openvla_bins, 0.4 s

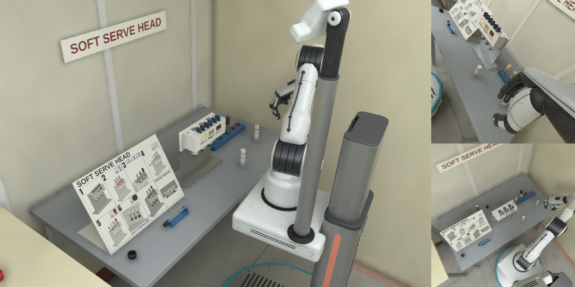R 337 -139 1940, -1 85 52, -100 -6 7, 40, tips 22 35 176, 33 96 178, 9 96 178, -14 57 93, -30 56 84. Base. Camera 1128, 1 -85 -53

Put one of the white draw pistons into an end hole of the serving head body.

80 129 182 128 110 115 76 128 129 127 128 128 128 128 128 128 128 128 128 128 128 128 128 128 128
